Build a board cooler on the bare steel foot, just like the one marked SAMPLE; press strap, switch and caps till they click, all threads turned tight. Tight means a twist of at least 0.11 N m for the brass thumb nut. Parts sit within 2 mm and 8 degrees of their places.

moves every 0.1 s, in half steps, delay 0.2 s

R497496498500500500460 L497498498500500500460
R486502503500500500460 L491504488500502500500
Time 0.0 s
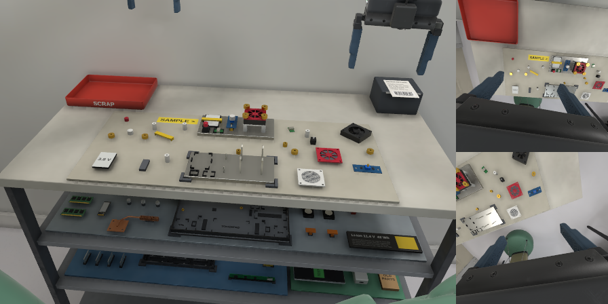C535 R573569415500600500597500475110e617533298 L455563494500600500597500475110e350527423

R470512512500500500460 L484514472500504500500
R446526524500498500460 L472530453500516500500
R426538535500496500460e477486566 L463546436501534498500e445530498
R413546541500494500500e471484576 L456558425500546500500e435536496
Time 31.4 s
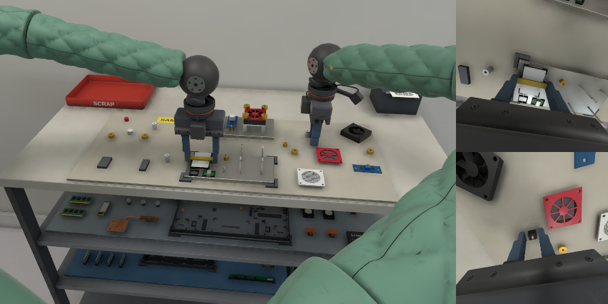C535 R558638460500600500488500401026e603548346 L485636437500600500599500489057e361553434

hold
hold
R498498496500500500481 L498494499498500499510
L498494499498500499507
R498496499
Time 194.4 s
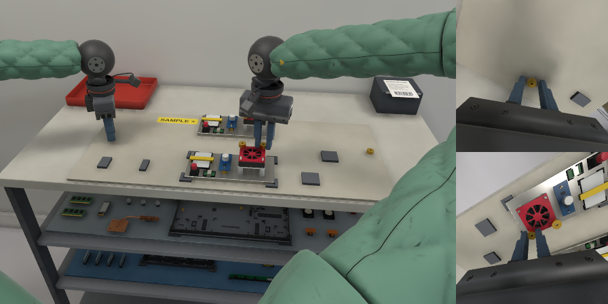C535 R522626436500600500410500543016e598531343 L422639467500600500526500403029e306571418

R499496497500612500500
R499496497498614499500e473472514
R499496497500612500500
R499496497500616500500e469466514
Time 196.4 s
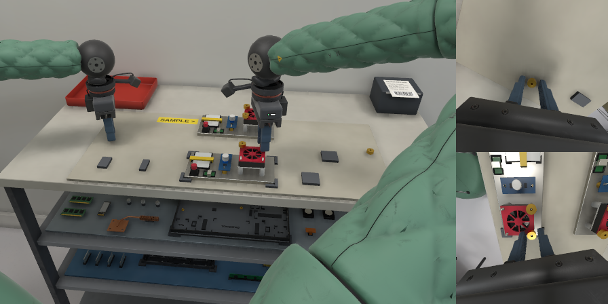C535 R521626436500600500479501598024e594524343 L422639467500600500526500403029e306571418

R499498497500388500500
R501498498500388500500e509534512
R501498498500386500500
R501498498500386500500
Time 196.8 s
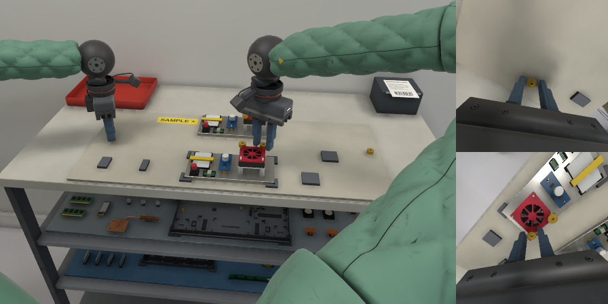C535 R521626436501600500413501550024e598531343 L422639467500600500526500403029e306571418

R501498498500386500500e507534511
R501498498500388500500
R499496497500386500500e506530510
R499498497499384502500
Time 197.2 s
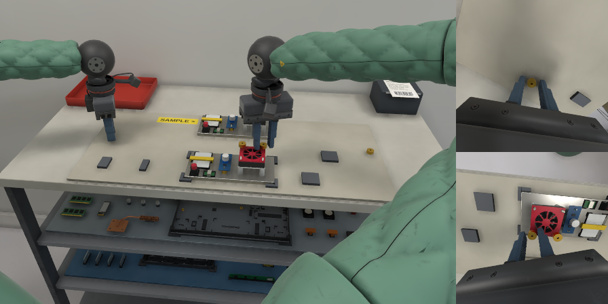C535 R522626436501600500405501469024e601537343 L422639467500600500526500403029e306571418

R498498499500388500500e506528510
R501498498500386500500
R501496498500386500500e503526511
R501498498500386500500e500522512
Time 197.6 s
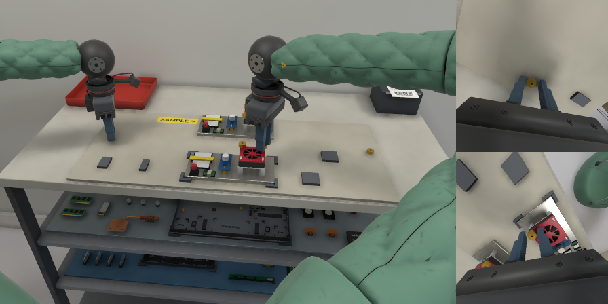C535 R521626436501600500459501409024e603542343 L422639467500600500526500403029e306571418

R498498499500388500500
R499496497500386500500e500524512
R499498497500386500500
R499496497500386500500e500524512
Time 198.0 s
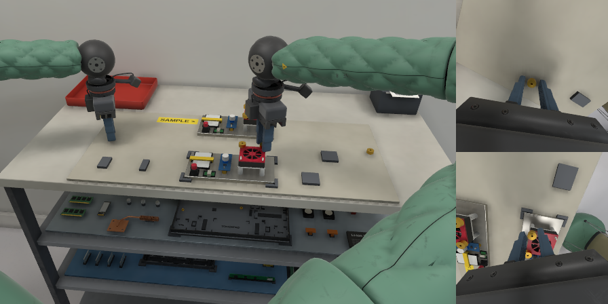C535 R522626436500600501541501409024e604546343 L422639467500600500526500403029e306571418

R501498498500388500500
R501498498500386500500e501524510
R499498497500396500500
R499496497500432500500
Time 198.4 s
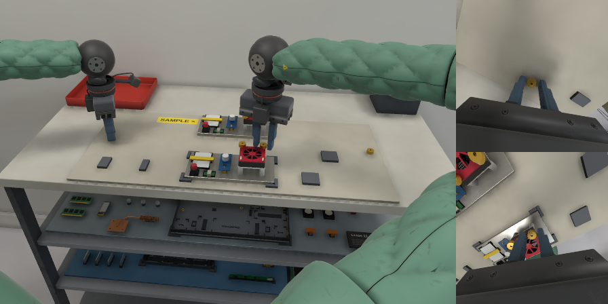C535 R521626436500600500595500469024e606550343 L422639467500600500526500403029e306571418

R499498497500474500500
hold
R501498498500500500500
R501496498
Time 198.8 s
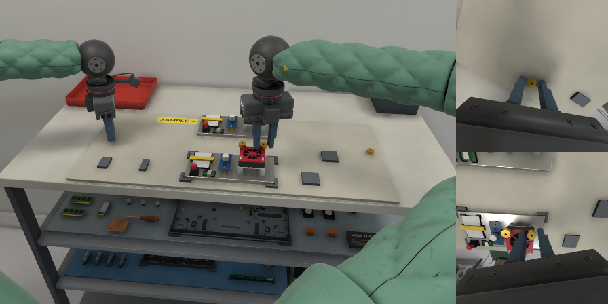C535 R522626436499600500598501519024e606553343 L422639467500600500526500403029e306571418

R499496497500500500483
hold
hold
hold
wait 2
